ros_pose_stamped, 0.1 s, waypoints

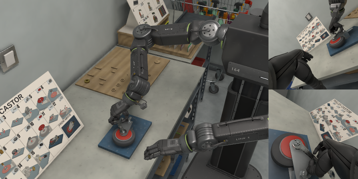R 476 -429 54, 0 0 -100, 77 -63 0, 10, tips 14 23 90, 14 56 92, 5 37 62, -8 34 55, -18 32 50. L 588 -168 117, 12 -27 -96, -41 87 -29, 81, tips 13 10 103, 18 -89 104, 3 -90 105, -11 -90 102, -24 -88 86. Base. Camera 1202 116 938, -67 -43 -61, -54 84 0
right_pose: {position: {x: 0.4757, y: -0.4286, z: 0.0543}, orientation: {x: 0.904, y: 0.428, z: -0.001, w: 0.002}}
right_gripper: {position: 0.0103}
right_thumb: {thumb_x: 0.0140, thumb_y: 0.0233, thumb_z: 0.0904}
right_index: {index_x: 0.0145, index_y: 0.0557, index_z: 0.0916}
right_middle: {middle_x: 0.0053, middle_y: 0.0368, middle_z: 0.0619}
right_ring: {ring_x: -0.0080, ring_y: 0.0341, ring_z: 0.0552}
right_little: {little_x: -0.0182, little_y: 0.0324, little_z: 0.0496}
left_pose: {position: {x: 0.5884, y: -0.1678, z: 0.1166}, orientation: {x: -0.215, y: 0.965, z: -0.144, w: 0.031}}
left_gripper: {position: 0.0806}
left_thumb: {thumb_x: 0.0126, thumb_y: 0.0104, thumb_z: 0.1033}
left_index: {index_x: 0.0177, index_y: -0.0891, index_z: 0.1042}
left_middle: {middle_x: 0.0033, middle_y: -0.0896, middle_z: 0.1052}
left_ring: {ring_x: -0.0105, ring_y: -0.0901, ring_z: 0.1021}
left_little: {little_x: -0.0237, little_y: -0.0879, little_z: 0.0857}
base: {forward: 0.0000, left: 0.0000, turn_left: 0.000}

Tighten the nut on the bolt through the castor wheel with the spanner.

right_pose: {position: {x: 0.4757, y: -0.4285, z: 0.0542}, orientation: {x: 0.903, y: 0.429, z: -0.002, w: -0.001}}
right_gripper: {position: 0.0038}
right_thumb: {thumb_x: 0.0141, thumb_y: 0.0278, thumb_z: 0.0904}
right_index: {index_x: 0.0145, index_y: 0.0513, index_z: 0.0915}
right_middle: {middle_x: 0.0053, middle_y: 0.0358, middle_z: 0.0614}
right_ring: {ring_x: -0.0081, ring_y: 0.0341, ring_z: 0.0553}
right_little: {little_x: -0.0181, little_y: 0.0324, little_z: 0.0496}
left_pose: {position: {x: 0.5887, y: -0.1677, z: 0.1164}, orientation: {x: -0.215, y: 0.965, z: -0.144, w: 0.031}}
base: {forward: 0.0001, left: 0.0000, turn_left: 0.000}
